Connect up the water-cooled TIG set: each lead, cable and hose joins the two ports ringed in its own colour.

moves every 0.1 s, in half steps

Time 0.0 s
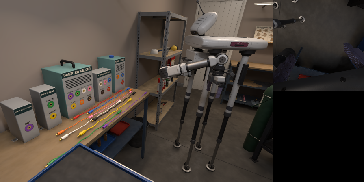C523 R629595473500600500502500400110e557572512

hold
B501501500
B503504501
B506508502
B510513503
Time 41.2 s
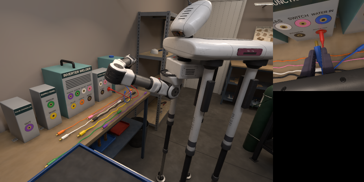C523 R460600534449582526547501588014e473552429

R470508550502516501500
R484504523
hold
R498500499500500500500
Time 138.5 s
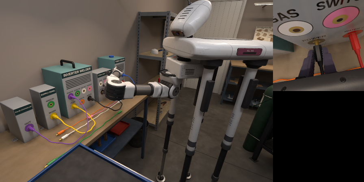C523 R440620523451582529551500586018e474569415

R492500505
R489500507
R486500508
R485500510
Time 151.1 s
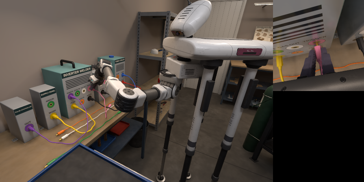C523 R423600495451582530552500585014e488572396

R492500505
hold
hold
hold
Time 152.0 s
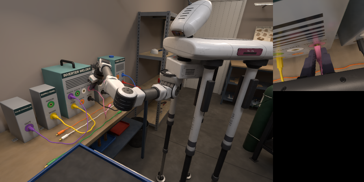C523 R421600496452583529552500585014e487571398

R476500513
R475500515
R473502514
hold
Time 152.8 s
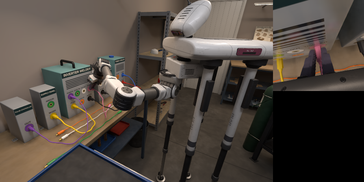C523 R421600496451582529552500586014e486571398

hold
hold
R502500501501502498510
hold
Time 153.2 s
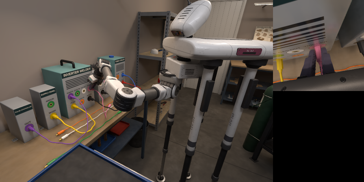C523 R421600496451582530552499585014e487572397

R503500499500500500500
hold
hold
hold
R505486496
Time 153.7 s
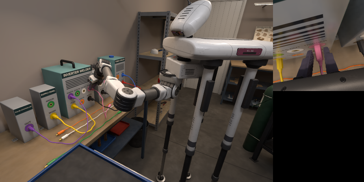C523 R421600496451582530552500585024e487572397

R513468494500502500500
R527450490500510500503
R538440487500520500500
R544444489500530500500e521500480
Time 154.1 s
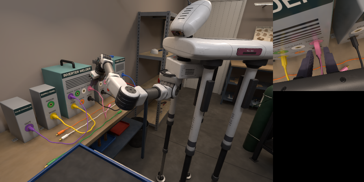C523 R425592495452582533556500583024e490569394

R547454491500536500500e518512481
R550474495500538500500e516524481
R551494496500538500500
R546520497501538498500
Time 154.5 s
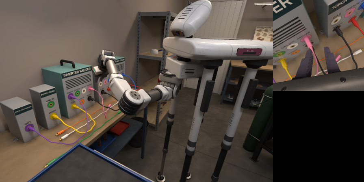C523 R437585493464582545578500563027e494573390

R539542497501536498500
R531558500500536500500
R524564498500538500500
R522564499500538500500
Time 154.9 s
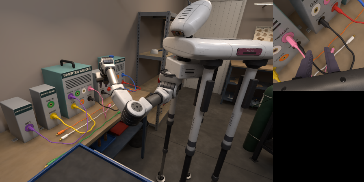C523 R444596492477582553592500539027e497586388

R519566500500536500500
R517566499500536500500
R516566496500538500500
R518566497500538500500
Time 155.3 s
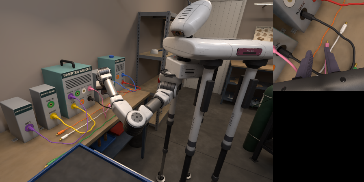C523 R448610492493582557599500512027e499598388

R517564499500536500500
R514556499498530499500
R510542499500524500500
R505522499500514500500
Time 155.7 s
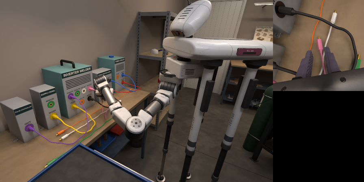C523 R451622491506582557599500489027e499606390

hold
R500500500
R500500500
R501502503500500500492
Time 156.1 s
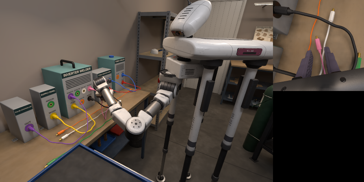C523 R451623491507582557599500487027e499606390

R500510512500498500500
R501522526
R501536538500498500500
R502546540500498500500
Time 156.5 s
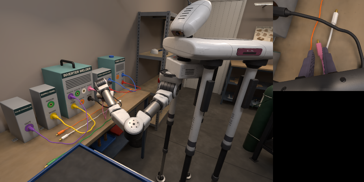C523 R451627496507582557599500488019e498608392

R502544529500498500500
R500536512
R501520503
hold
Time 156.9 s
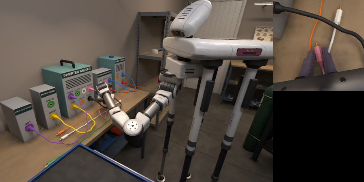C523 R452635500506582557599500489019e497612393

R496502500
R491502499
R493506500
R497508501
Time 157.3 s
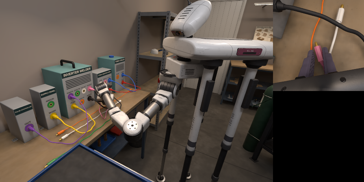C523 R450635500506582557599500489019e497612394

R500508500
R500504500
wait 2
R500500500500500500481
hold
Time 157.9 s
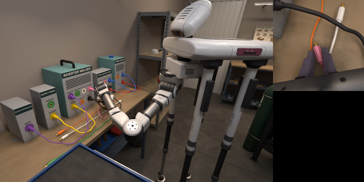C523 R450636500506582557599500489019e497612394

hold
hold
hold
hold
R500482500
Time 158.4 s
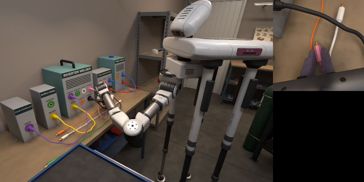C523 R450636500506582557599501489014e497612394

R507464497500496500500
R526452488500484500500e516486481
R544448480500470500500e535488469
R546444490500464500500
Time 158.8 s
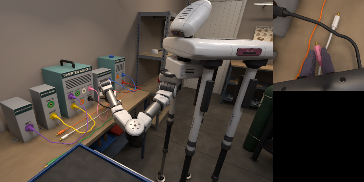C523 R455627497499582557600501501014e500609390

R542444508498462499500
R534442525498460499500
R528440535501460498500
R519440542501460498500
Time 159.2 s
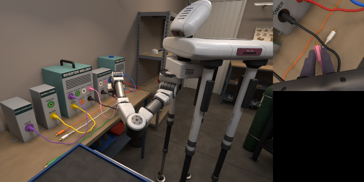C523 R462616501485582555596501526014e498599388

R510446546500460500500
R498454550500462500500
R485462552500460500500
R473472554500460500500e439438568
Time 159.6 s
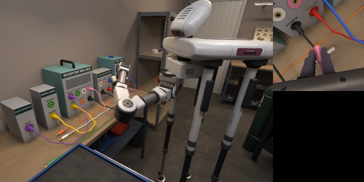C523 R464605511470582548585500553014e486583397

R462482556500460500500
R452490557500460500500
R447494557500462500500
R454496550502468501500
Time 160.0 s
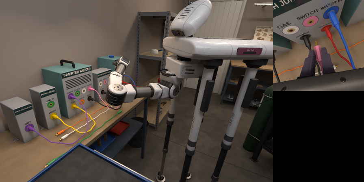C523 R454601525456582536563500577014e474572414

R465498535501476503500
R483498518499486502500
R494500506
hold
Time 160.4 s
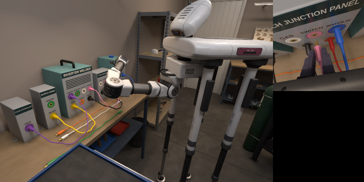C523 R449600529451582530554501584014e471568422

hold
R491498504
R483498509
R480498509
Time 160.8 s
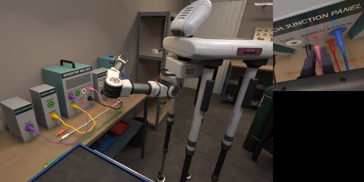C523 R447600530452582530554501584014e470568423

R484500507
R487500506
R489500507
hold
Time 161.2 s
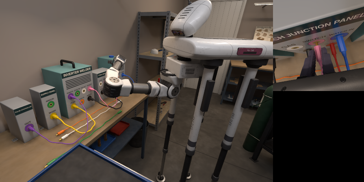C523 R445600532452582530554501584014e470568424

R493500503502500501500
hold
hold
R490502506
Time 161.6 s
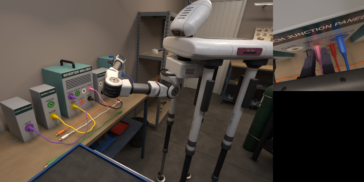C523 R444600532452582531554500584014e470568424

R485502510
R479502511
R476502513
R476502513
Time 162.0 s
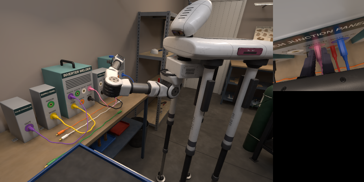C523 R443600533453583530554500584014e469568426

R473502514
R473502514
hold
hold
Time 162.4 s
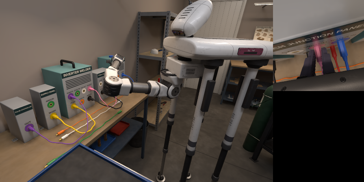C523 R443600533454584529554500584014e469568426

R488502505
R501502498
R504502498
hold
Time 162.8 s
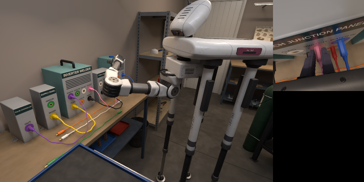C523 R443600533451582531554500584014e469568425

hold
R503500499498500499510
hold
hold
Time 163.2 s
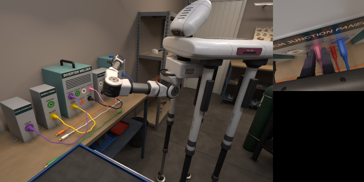C523 R443600533451582531554501584021e469568425

hold
R501500498
hold
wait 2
R505486496
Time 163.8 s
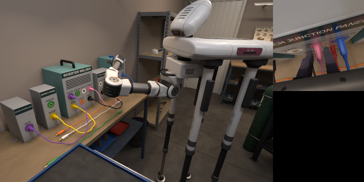C523 R443600533452582530554501584024e469568425

R514470497502502501500
R530458504502512501500
R545456518500522500500
R553464529502530501500
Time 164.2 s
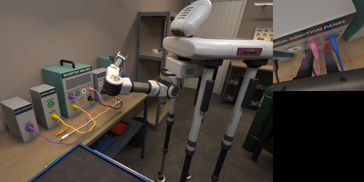C523 R448594533453582534559500581024e470565424

R554478534502534501500
R551490535502536501500
R548500538502538501500
R544512540502538501500e488532516
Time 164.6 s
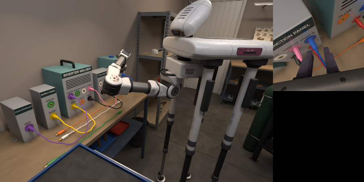C523 R459589540462581545577500564024e469567427

R540520542503536502500
R534530541503536499500
R530538539503538499500
R528544540503538499500
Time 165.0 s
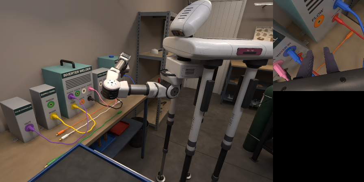C523 R468596550478580556593500537024e466575431

R529548541504536500500
R529550541504536500500
R529550538502536501500
R531548537502536501500
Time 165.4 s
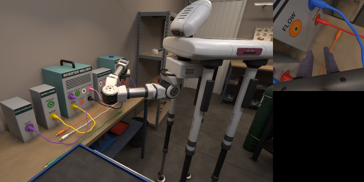C523 R474605557491579561599500514024e465585435

R534548537503536499500
R534548537503538499500
R532548536503538499500
R535548535503536499500
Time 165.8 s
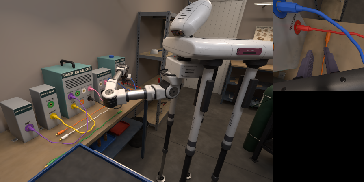C523 R482617566511578562599500483024e464593442

R535546535503534499500
R529538529503530499500
R523530520501524498500
R513516510
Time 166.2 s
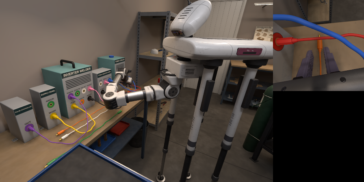C523 R488625572524577560593500463024e464600449

R505506503500504500500
R500500500
hold
R499500502
R504506509
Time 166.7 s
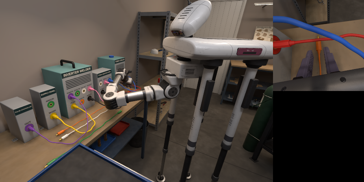C523 R489626573526577559592500460024e464600450

R508512518
R513520529
R515526537500502500500
R513530529
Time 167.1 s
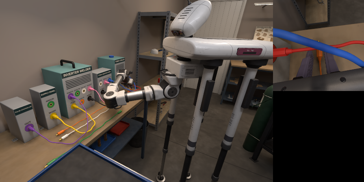C523 R491630579526577558591500459024e464601455

R507530516
R501526505
R501520503
hold
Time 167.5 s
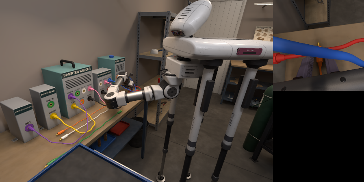C523 R492635581527577558591500459024e464604457

R500504500
hold
hold
R500500500500500500476
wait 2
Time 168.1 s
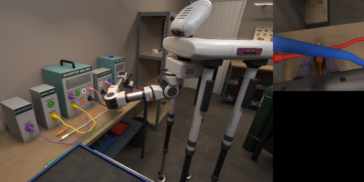C523 R492636581527577558591500459022e464604457

hold
hold
hold
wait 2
R495488488
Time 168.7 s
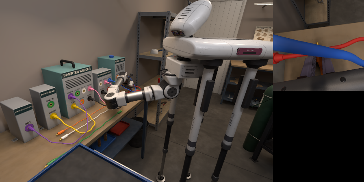C523 R492636581527577558591500459014e464604457

R488476474
R479466453
R473460440
R472448437e504488442
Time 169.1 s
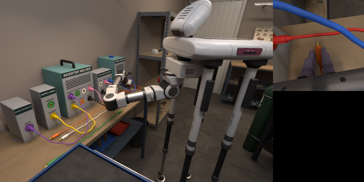C523 R488629572526577559591500459014e464602448

R476432446
R488414470
R496398491
R501392503500500500500
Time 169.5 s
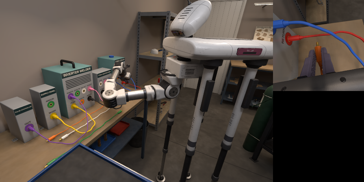C523 R485608565526577558591500459014e464594443

R504392509500496500500
R510396522499490502500
R517400538497484501500
R523408551497478501500
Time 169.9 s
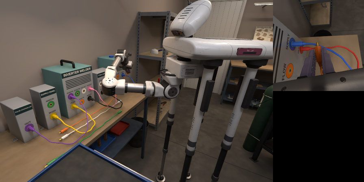C523 R487586570521578559594500467014e462577450

R524418554496476502500
R516450535
R506482513500494500500
hold
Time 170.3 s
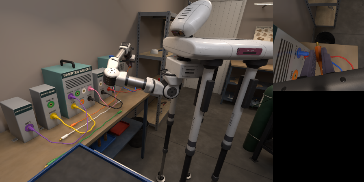C523 R490577576515579560597500476014e463565458

hold
hold
hold
R510466522497490501500e508466533
R523430548495480501500e520430561
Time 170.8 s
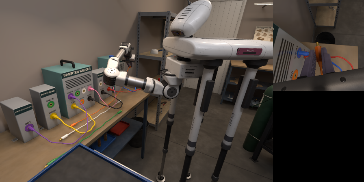C523 R491575578513579560598500479014e464563460

R531412561495474501500e531412574
R528416559495472501500e537418571
R521432550497474501500e531450569
R515454537500474500500e519486562
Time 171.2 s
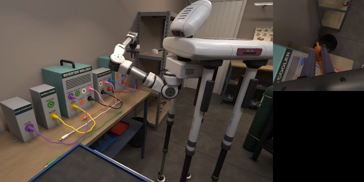C523 R497558590501581558600500498014e470547476

R505494515506472501500e502512529
R496532495511468502500e488522488
R488558481514466504500e484520465
R487568476514466504500
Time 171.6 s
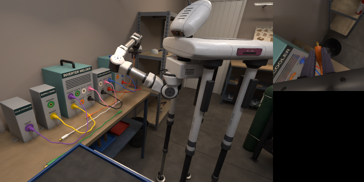C523 R496562590486577562598500521014e469550477

R486570473514466504500
R485568470514464504500
R483566466513464505500
R480560463512464507500
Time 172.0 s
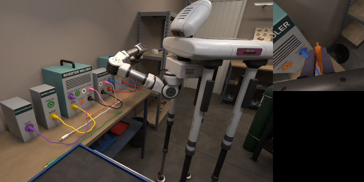C523 R494575585470570565591500542014e467552469

R474550457511464509500
R469542451511464509500
R460536450511464509500e496506479
R451534453510464511500
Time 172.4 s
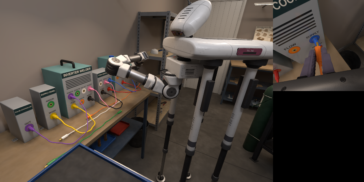C523 R487586574447561559574500567014e467552464

R447534457509464512500
R446532461509466512500
R453528470508470510500
R464522479505478508500
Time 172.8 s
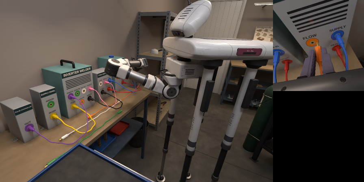C523 R475593566429552548556500583014e466553463

R481512489501488505500
R493504496
hold
hold
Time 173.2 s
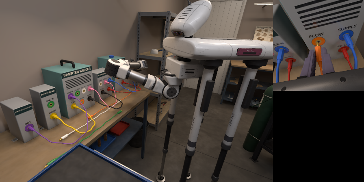C523 R473594565426550544551500586014e466554463

hold
hold
hold
R498508503494498490500
